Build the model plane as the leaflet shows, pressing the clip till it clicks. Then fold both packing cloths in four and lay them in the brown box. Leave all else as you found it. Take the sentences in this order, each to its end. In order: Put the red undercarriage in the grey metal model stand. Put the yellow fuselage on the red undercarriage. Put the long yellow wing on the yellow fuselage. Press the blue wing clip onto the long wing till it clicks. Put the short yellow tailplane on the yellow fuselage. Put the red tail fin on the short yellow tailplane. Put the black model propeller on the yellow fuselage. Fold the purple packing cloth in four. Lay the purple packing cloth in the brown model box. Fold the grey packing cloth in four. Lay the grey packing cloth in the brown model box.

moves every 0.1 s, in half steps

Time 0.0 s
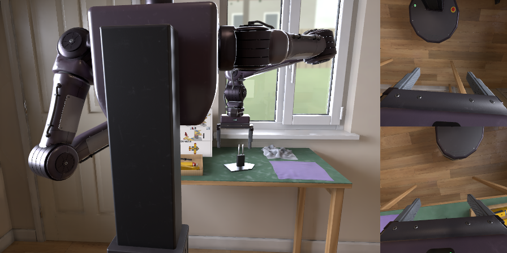C512 R543577502500600500401500513110e600484463 L458592485500600500401500513110e411556409

R498498498 L498500498
L497500512508516503500
L493502531521542506500
L489506547529560511500
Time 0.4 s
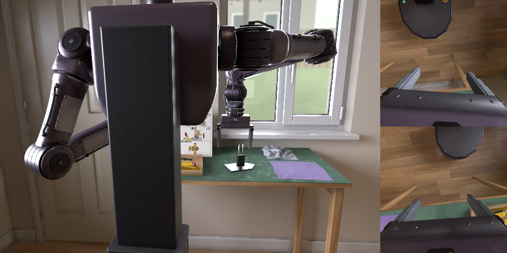C512 R543577502500600500401500513110e600484463 L457592490497599511406494533110e407556412

L489506553531564515500
L488506555530566517500
L488504555528566521500
L489504553525564527500
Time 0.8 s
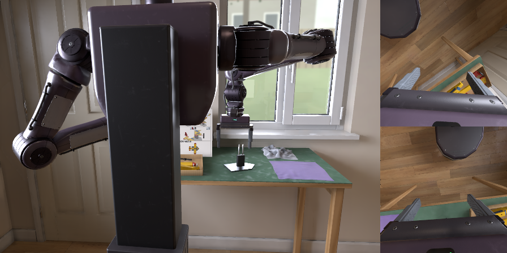C512 R543577502500600500401500513110e600484463 L455594501494595532431473567110e391553425

L487502553525564529500
L481502548521564530500
L477502544519562534500
L476502538515558532500
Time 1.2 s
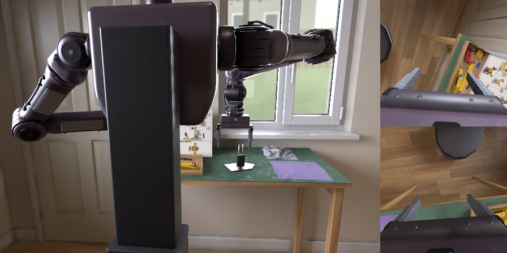C512 R543577502500600500401500513110e600484463 L451594513492585553485447583110e374540450

L473502531511552531500
L472502523507548529500e469420567
L470502521505546529500e473426550
L464502516503548530500
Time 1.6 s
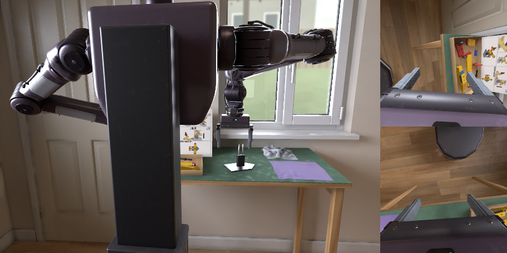C512 R543577502500600500401500513110e600483463 L444595519494580559529444578110e366521466

L458502516503552532500
L454502513499554532500
L449502511497554534500
L445502505494556536500
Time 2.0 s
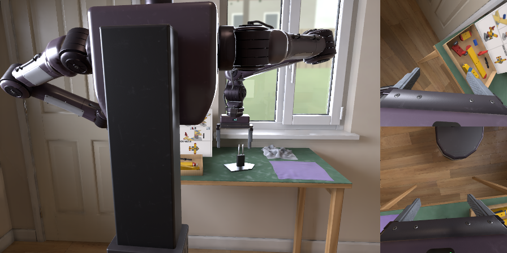C512 R543577502500600500401500513110e600484463 L433595523498580560570458558110e361507467

L441500502494560536500
L438500500490562535500
L436500498488564535500
L436500494486564535500
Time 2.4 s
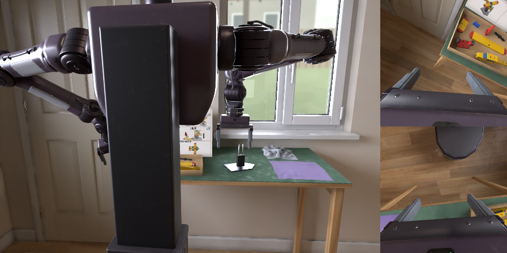C512 R543577502500600500401500513110e600484463 L420596523503585553597484519110e355497459

L435498489484564535500
L435496487483564532500
L435498485481566530500
L437496484479566528500
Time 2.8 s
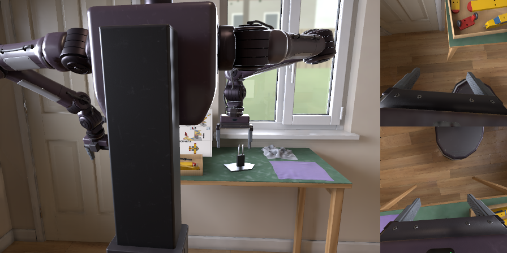C512 R543577502500600500401500513110e600484463 L405595520505592539595507470110e352491451

L438496480477566528500
L440496480477566524500
L440494478476566522500
L440492476474566517500
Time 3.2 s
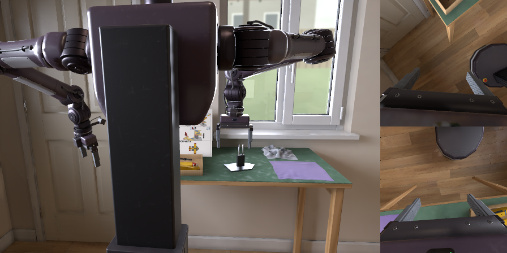C512 R543577502500600500401500513110e600484463 L391594516504598519566512426110e352489449

L444492476473564513500
L446494476475562512500
L448494479475560508500
L463494484481544504500
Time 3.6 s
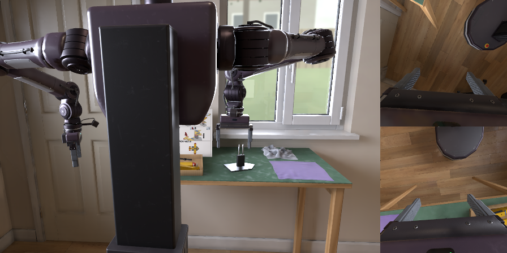C512 R543577502500600500401500513110e600484463 L379593511501600499525499403110e352490451

hold
L498498496498504502500
hold
L502498498
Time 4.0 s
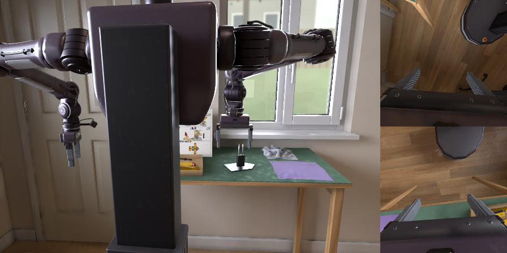C512 R543577502500600500401500513110e600484463 L379593511500600497521497402110e352490452

B502498500
B508493501
B516487502
B524481503
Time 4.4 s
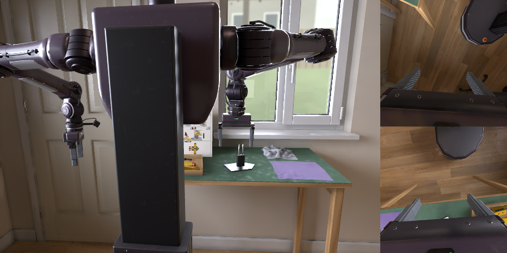C512 R546577506500600500401500513110e603484466 L382593514501600497521497402110e356490455

B531475503
B537469504
B541465505
B545462505
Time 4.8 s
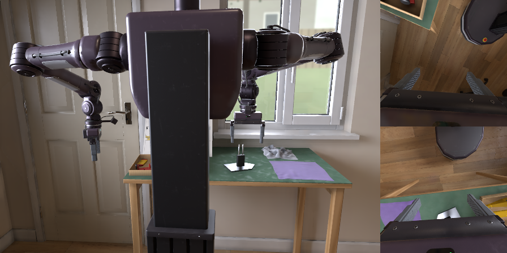C512 R562577522500600500401500511110e617484482 L398593529500600497523497403110e370490468

B548460505
B550458506
B551458506
B550459505
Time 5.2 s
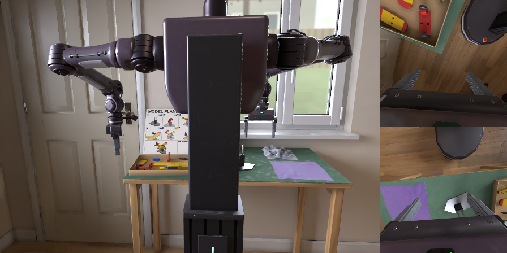C512 R581577544500600500400500510110e637484504 L417593547500600497524497403110e390490485

B548461505
B544463505
B540467505
B534472504
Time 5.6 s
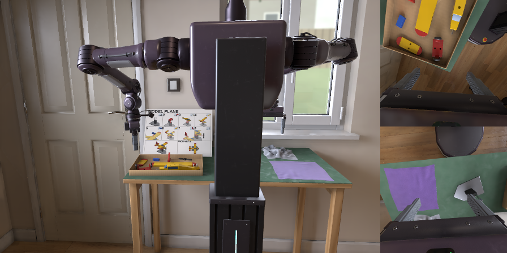C512 R597577562500600500400500508110e654484523 L433593563500600497526497403110e407490501

B528477503
B521483502
B513489502
B505495501
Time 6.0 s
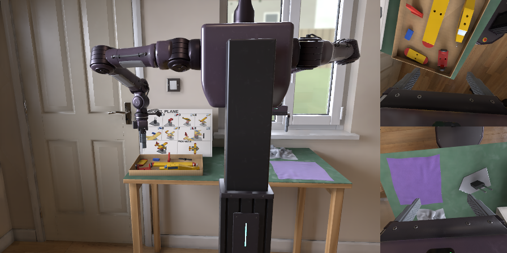C512 R604577570500600499400500507110e662483533 L440593570500600496526496404110e416490509

hold
hold
hold
hold
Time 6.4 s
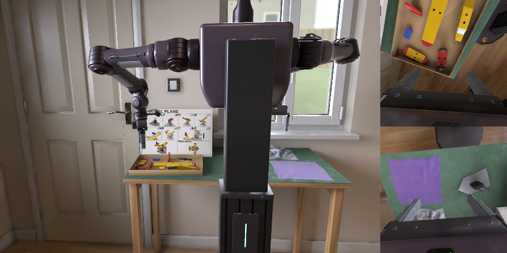C512 R603577569500600500400500507110e663483534 L439593569501600497526497404110e416490509

hold
hold
hold
hold
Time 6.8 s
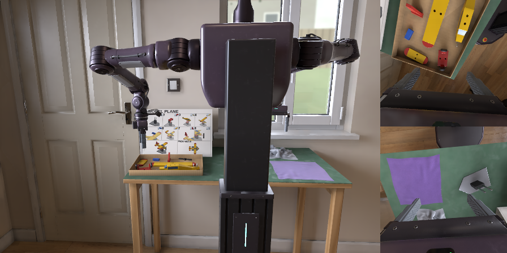C512 R603577570500600500400500507110e663484534 L439593569501600497526497404110e416490509

hold
L502472498500500500460
L502456498500500500460
L500496498502500500460
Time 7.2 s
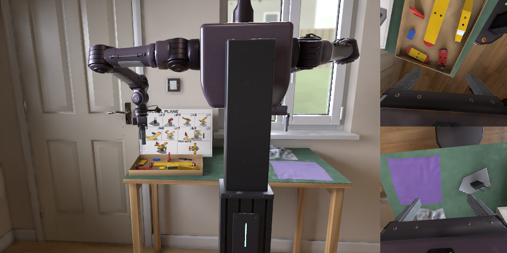C512 R603577570500600500400500507110e663484534 L439588569501600497526497404110e416489508

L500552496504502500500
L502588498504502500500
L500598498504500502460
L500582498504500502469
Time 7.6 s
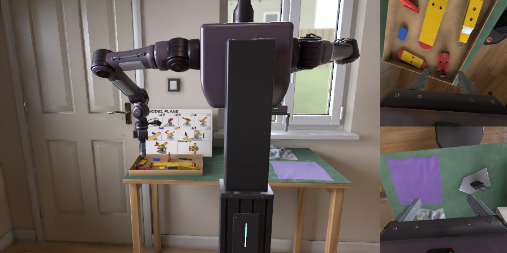C512 R603577570500600500400500507110e663484534 L439607569500600499526499403061e417493512

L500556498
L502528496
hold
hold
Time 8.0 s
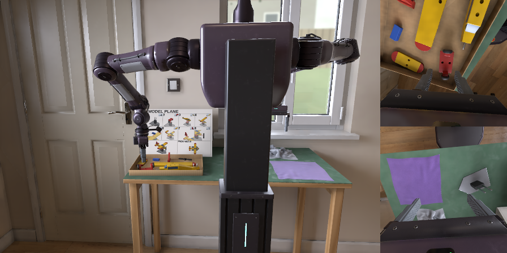C512 R603577570500600500400500507110e663484534 L439613569500600500525500403052e418496515

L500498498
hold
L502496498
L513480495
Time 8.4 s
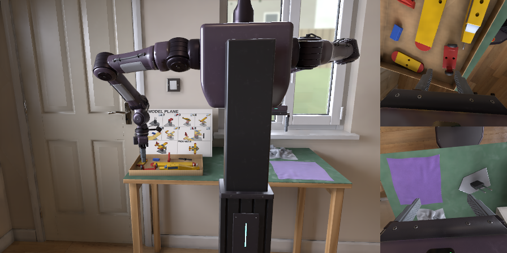C512 R603577570500600500400500507110e663484534 L439612569500600500525500403052e418496515

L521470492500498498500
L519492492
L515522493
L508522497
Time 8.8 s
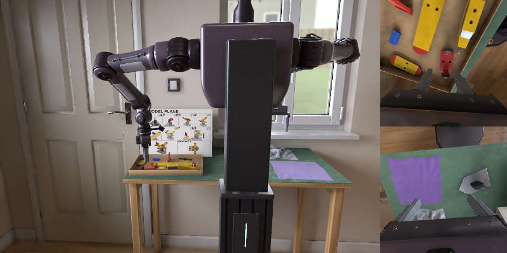C512 R603577569500600500400500507110e663484534 L443613568500600500526500403052e418496515

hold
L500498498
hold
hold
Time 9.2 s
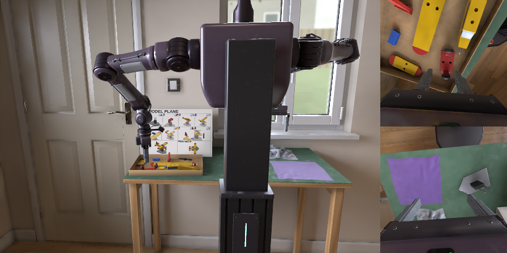C512 R603577569500600500400500507110e663484534 L443613568501600500526500404052e418496515

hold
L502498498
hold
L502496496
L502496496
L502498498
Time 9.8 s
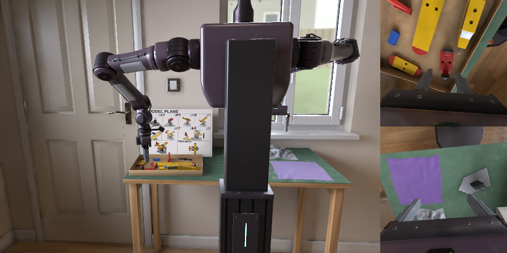C512 R603577570500600500400500507110e663484534 L443613568501600500526500403052e418496515

hold
L506490497
L515474493
L517480494500498502500
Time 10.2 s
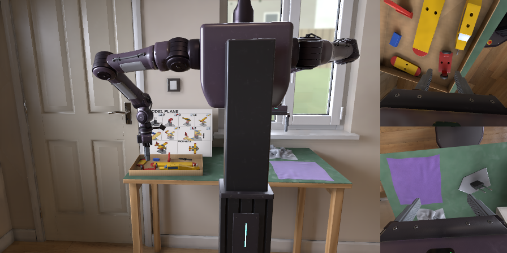C512 R603577570500600500400500507110e663484534 L445610567500600500526500404052e418495514

L515510495
L511526495
hold
hold
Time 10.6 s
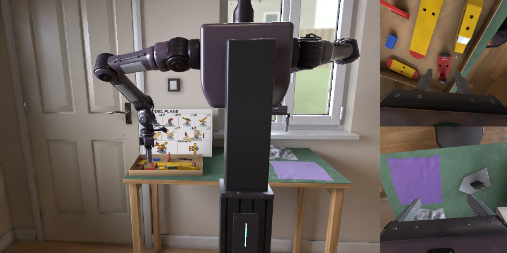C512 R603577570500600500400500507110e663484534 L446613567500600499527500404052e418497516

L500498498
hold
L502508498500502500500
L502524498
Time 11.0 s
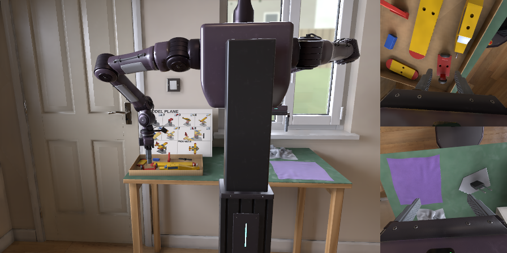C512 R603577569500600500400500507110e663484534 L446615567500600500526500404052e418497516

L502538498
L500546498
L500542496
L500532496
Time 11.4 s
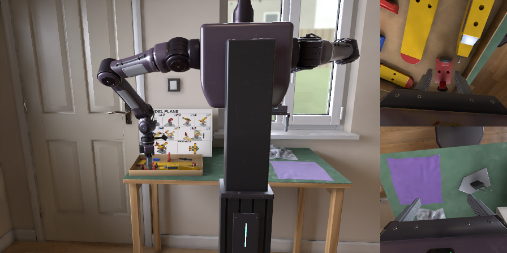C512 R603577570500600500400500507110e663484534 L446624567500600499526499403052e420502519

L500518498
L502506498
hold
L502498498502500500460
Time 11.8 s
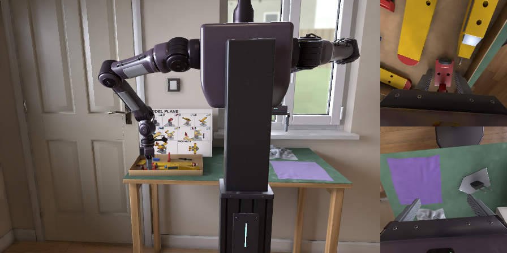C512 R603577569500600500400500507110e663484534 L446626567500600499526499403052e421503520

L500498498502500500460
L500500498500500500460
hold
L502498498500500500460
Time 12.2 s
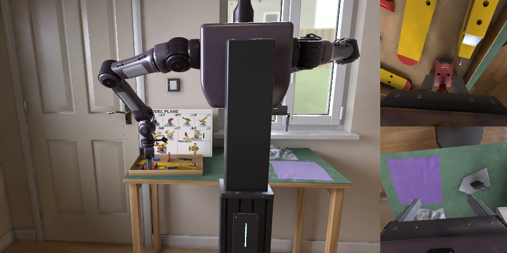C512 R603577570500600500400500507110e663484534 L446626567500600500526500403039e421503520

L500498498500500500490
L500498498500500500490
L502498498500500500490
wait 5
R491496505519482510500 L500472498
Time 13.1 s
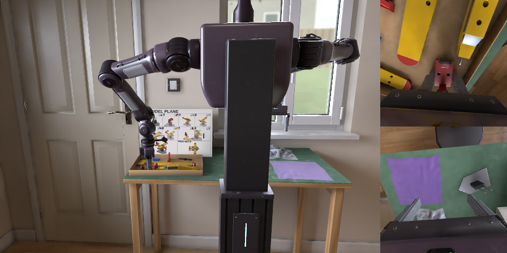C512 R603577570500600500400500507110e663484534 L446626567500600500526500403039e421503520

R481494512540462520474 L502442498500500498500
R475492512548456523500 L510410497497496492500
R467492513548454523500 L522392496490492481500
R456492518548454523500 L544388502483488466500
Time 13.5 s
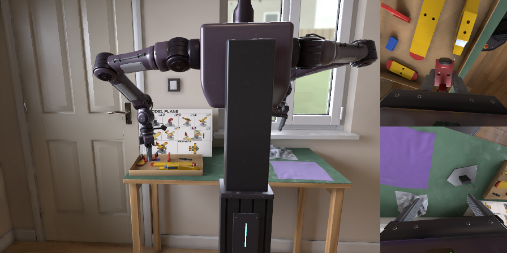C512 R597576573480594528404487474102e672487517 L448608567507600497529495404039e418495514

R450490521550454525500 L570394507478484456500
R446488521550454525500 L593408513477482451500
R444488518550454525500 L609420517477480449500
R442486516550454525500 L621432518477480449500e511512533
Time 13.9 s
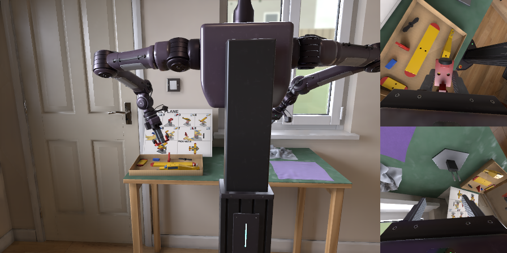C512 R587574576455577545420487442084e676492504 L464590569537592486535473410039e418494515

R442486514552454525500 L627442519477482449500e512514541
R438486512552454525500e491522531 L631450521477482449500
R438486512550454525500e483524553 L633456521479482452500
R439486510550454525500 L633462521479482452500
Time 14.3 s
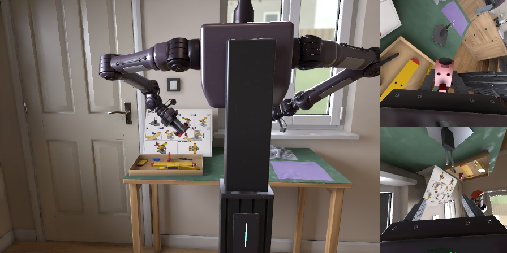C512 R572571580423544547450504414084e674496510 L495577574573565480530443424039e421497523

R439488504550454523500 L630468523477480449500
R441486502550454523500 L626470523477480447500
R444488500548454525500 L620472522477478447500
R448490497546454525500 L607476519477478447500
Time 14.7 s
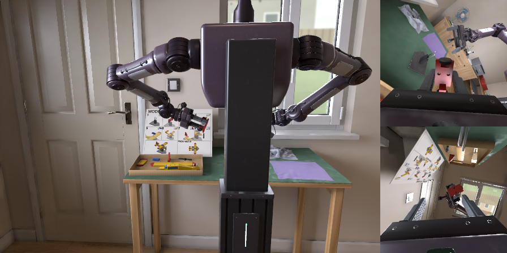C512 R559569582405514526479532407084e666505524 L523570580594529483514422439039e426509528

R452490495542460520500 L589480515479480452500
R456492496529474513500 L567488509486484464500
R462496496512490505500 L548494501492490479500
R478498498 L526498499
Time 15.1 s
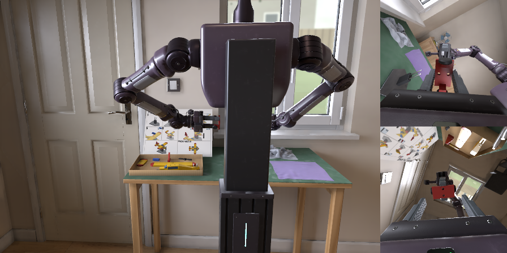C512 R549567581400500507494550414084e658512533 L538567582600502492497414450039e431522528

R494500497500500500500 L508498497498498498500
hold
hold
hold
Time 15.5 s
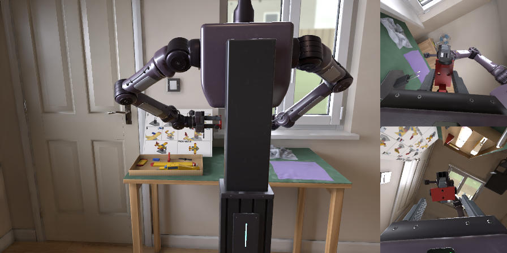C512 R548568581400500507494550414084e657512534 L539567582600500493497413450039e432522528

L502500498
R502498496
hold
hold
hold
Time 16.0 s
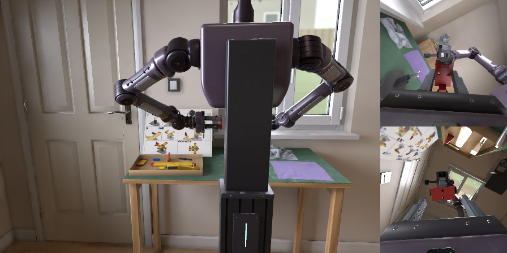C512 R548568581400500507494550414084e658512533 L539567582600501493497413450039e432523528

R486496499
R472496501500500502500e482506518
R464498500
R464498502
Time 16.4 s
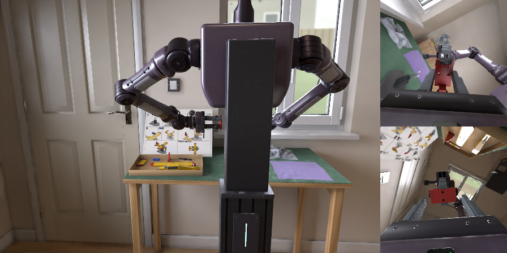C512 R543567582400499507493550413084e655513536 L539567582600501493497413450039e432523528

R468496501
R478498500
R490500497
R498498498
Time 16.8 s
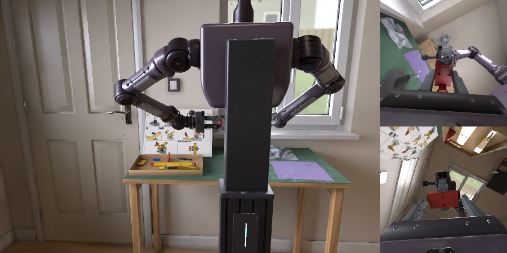C512 R538567582400499507493550413084e652514538 L539567582600500493497413450039e432523528

L500498498
R502498498500500500460
R502500498500500500460
R500500498500500500460
R500498498500500500460
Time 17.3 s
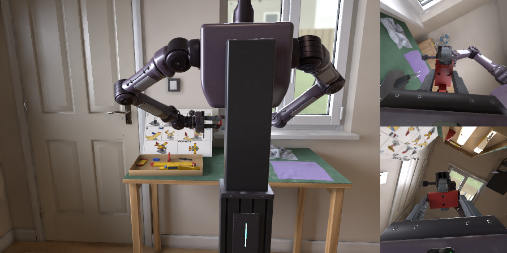C512 R538567582400499507493550413069e652514538 L539567582600501493497413450039e432523528

R500498498500500500460
R500498496500500500490
R500498496500500500490
R500498496500500500490
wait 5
L502500498502498500516
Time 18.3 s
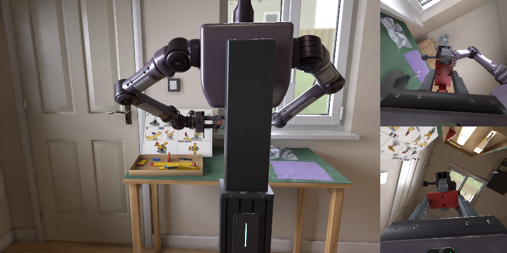C512 R538567582400499507493550413068e652514538 L539567582600500492497413450039e432523528

hold
R500498498
L500498498500500500500
hold
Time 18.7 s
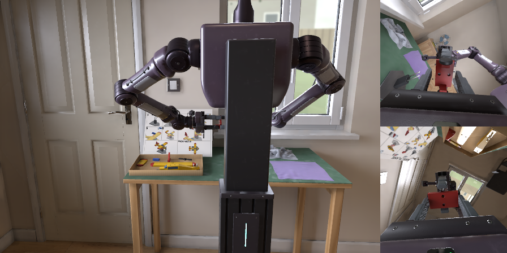C512 R538567582400499507493549413068e652514538 L539567582600500493497413450055e432523528

hold
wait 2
R524500496 L478498500
R547500495498500496500 L450500501502502502500
R549506493495502471500 L426506497510508517500
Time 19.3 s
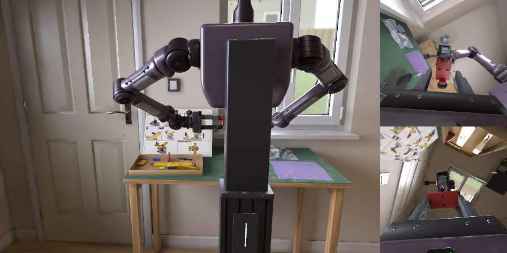C512 R541567582400500508493549413068e655512536 L535567583600501493497413450055e430520527

R541514494491504447500 L415512489519516534500
R537520494491504433500 L411520481525522547500
R535524491489504429500 L414530473531526555500
R535526491487506426500 L417538467532530560500
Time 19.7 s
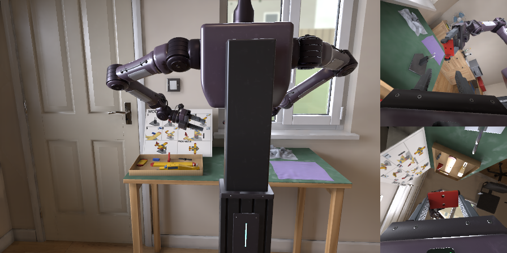C512 R551572581411546509512541410068e661493535 L515572580592535482515426434055e424505528

R535528489487506428500 L417542461532530560487
R533530489489504429500 L422546460532530560500
R533532491489504427500 L424550460530530559500
R533534491489506427500 L427554462530530561500
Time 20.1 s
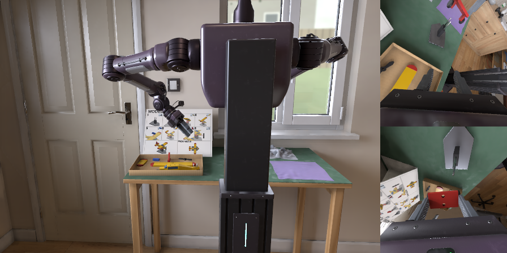C512 R559579579449586506526523406068e652479545 L498582572563575478526454415042e422497526

R529538493489506429500 L431560465532528562500
R525546494491506435500e364480573 L439568468532528560500
R519550494492506445500e370500557 L448572475530528557500
R511546495495504467500e408518535 L462574482527524551500
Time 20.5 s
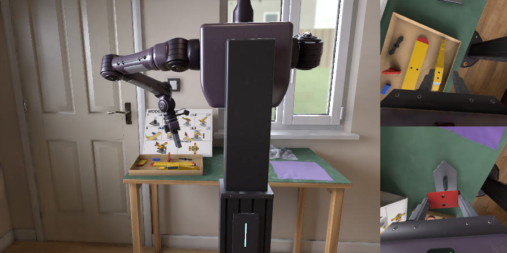C512 R565588578495600501528502404068e626475559 L483597565520597490520486403042e422498526

R502536496 L477576488524520543500
R502520496500500500500 L491566493513512525500
R502506496500500500500 L500552496505504509500
L500528496
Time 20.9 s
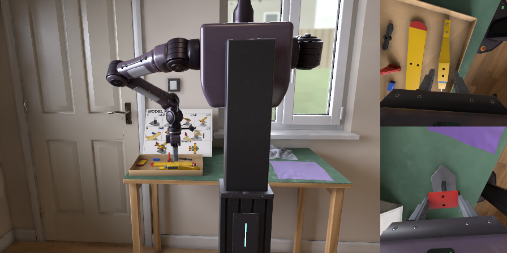C512 R566593578500600500527500404068e621477561 L480611564500600499512499401042e425504531

hold
L500500498
hold
hold
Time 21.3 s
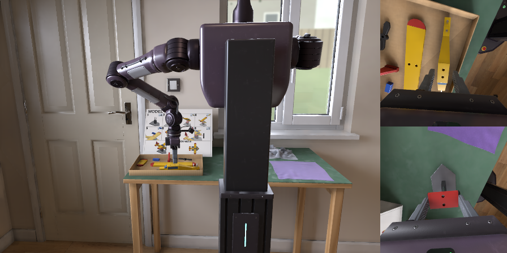C512 R565593578500600500527500404068e621477561 L480613564500600500512500401042e425504531

hold
L504498500
R502498498
hold
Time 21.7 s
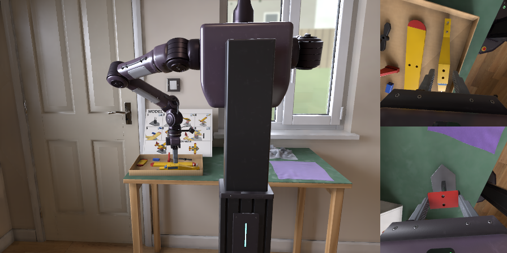C512 R565593578500600500527500404068e621477561 L480613564500600500512500401042e426504531

hold
R502500496
R500504496
R498506496
R498508496 L502498498
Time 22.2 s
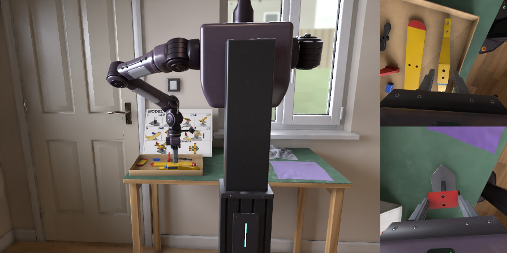C512 R565594578500600500527500404068e621478561 L480613564500600500512500401042e426504531

R500510498
R502510498
R502510498
R502510498
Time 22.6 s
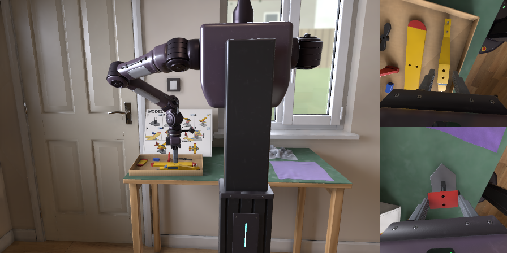C512 R565597578500600500527500404068e620480561 L480613564500600500512500401042e426504531

R502510498
R502510498
R502510498
R502508498
